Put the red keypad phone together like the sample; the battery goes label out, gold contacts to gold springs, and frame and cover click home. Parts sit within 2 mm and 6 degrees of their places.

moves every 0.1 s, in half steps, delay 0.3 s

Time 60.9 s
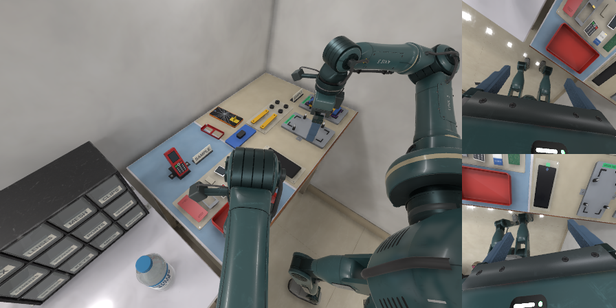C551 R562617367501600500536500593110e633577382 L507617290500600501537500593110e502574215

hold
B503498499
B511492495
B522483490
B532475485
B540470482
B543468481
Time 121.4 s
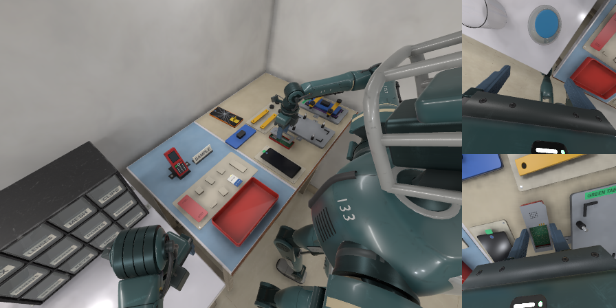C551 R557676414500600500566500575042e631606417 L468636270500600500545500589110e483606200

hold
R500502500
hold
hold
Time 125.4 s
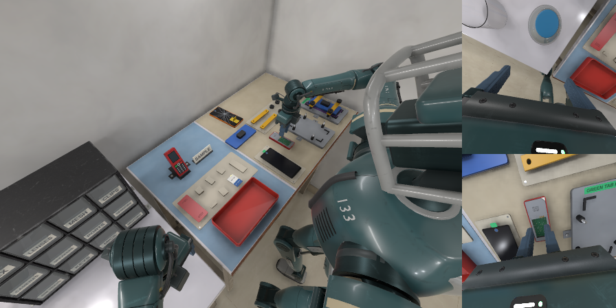C551 R556669412500600500566500575021e631606417 L468636270500600500545500589110e483606200

R415498413e377508521 Le499496499
R416502411e373510511
R415498413499498501500
R415500413
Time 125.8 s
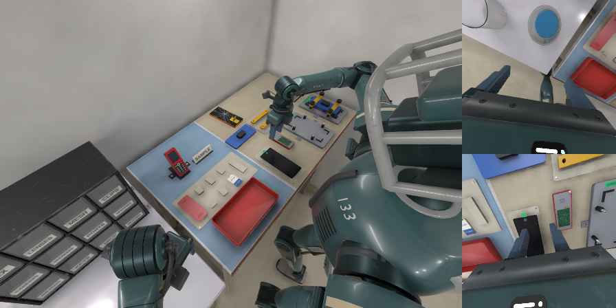C551 R543660398500600501565500576042e614607422 L468636270500600500545500589110e483606200

R415502413
R418504412499498499500
R421506415
R432526429499498501500
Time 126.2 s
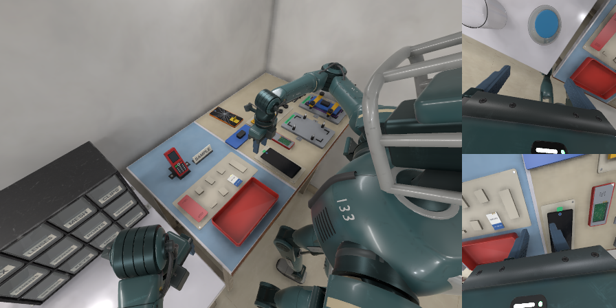C551 R525660380500600501564500576042e587609423 L468636270500600500545500589110e484606200

R448548444
R468564467
R484566485
R494552497
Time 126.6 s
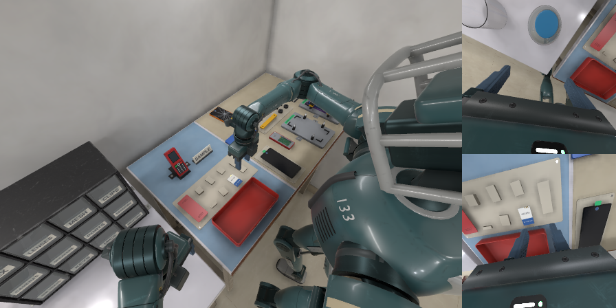C551 R509662363501600500564499577042e563612414 L468636270500600500545500589110e484606200

R500534500
R501518501
hold
hold
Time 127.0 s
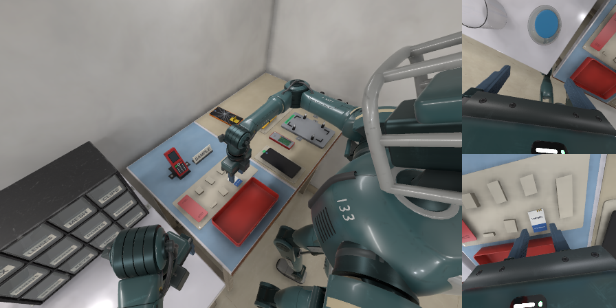C551 R504675358500600500563500577042e558618411 L468636270500600500545500589110e484606200

hold
R494510503
R489520506
R492524506
R497522503
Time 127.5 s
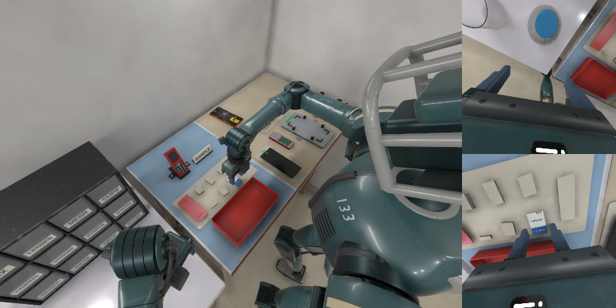C551 R505677358500600500563500577042e559619411 L468636270500600500545500589110e484606200

R500514500
hold
hold
R500500500500500500497
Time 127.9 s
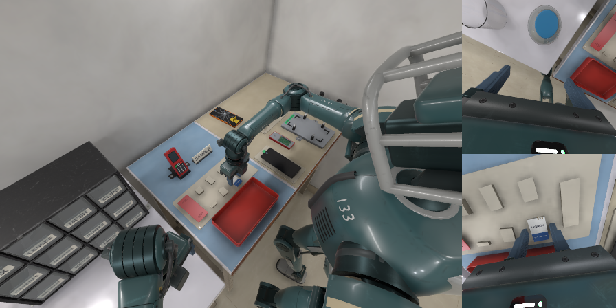C551 R503682359500600500563500577042e558621410 L468636270500600500545500589110e484606200

R500500500500500500496
R500500500500500500497
hold
R500500500500500500497
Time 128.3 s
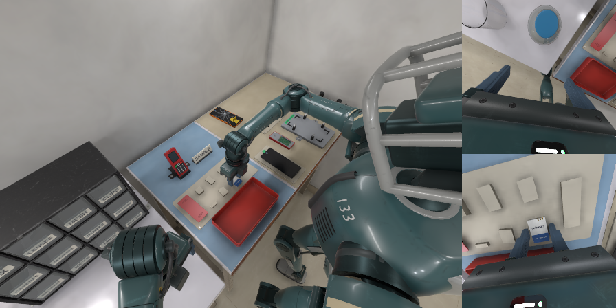C551 R503682359500600500563500577038e558621410 L468636270500600500545500589110e484606200

hold
R500500500500500500497
hold
hold
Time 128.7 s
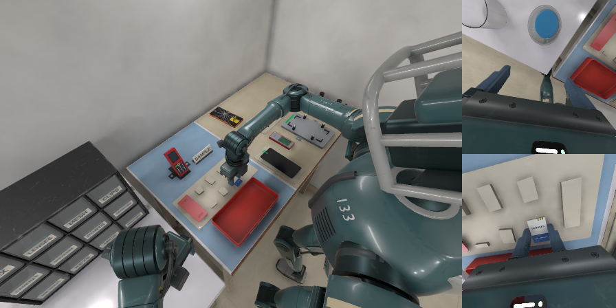C551 R503682359500600500563500577033e558621410 L468636270500600500545500589110e484606200

hold
R500482500
R501460501
R504426504
R513406512
R539412535
R566438558
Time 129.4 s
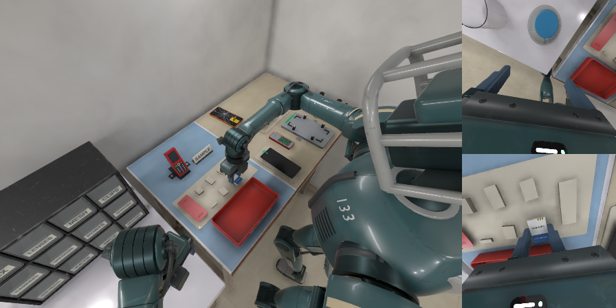C551 R503677359500600500563500577033e558620410 L468636270500600500545500589110e484606200

R585468576500502500500e604474548
R592490583
R595500586
R596502584500502497500
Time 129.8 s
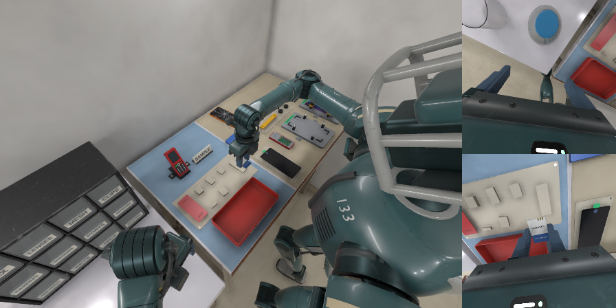C551 R513661368500600500564500577033e567612416 L468636270500600500545500589110e484606200

R596502584
R595500586501502499500
R595500586500502500500
R592504583500502500500
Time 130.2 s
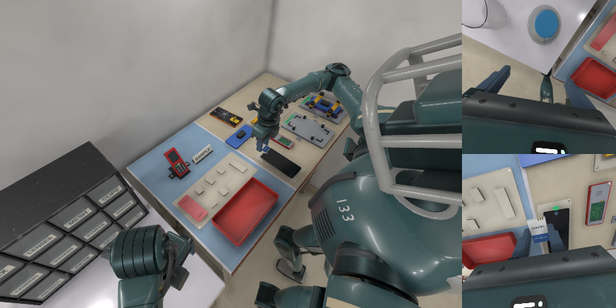C551 R533660386500600500565500576033e594609424 L468636270500600500545500589110e483606200

R583520575
R568540562501502499500
R545558540
R523566522
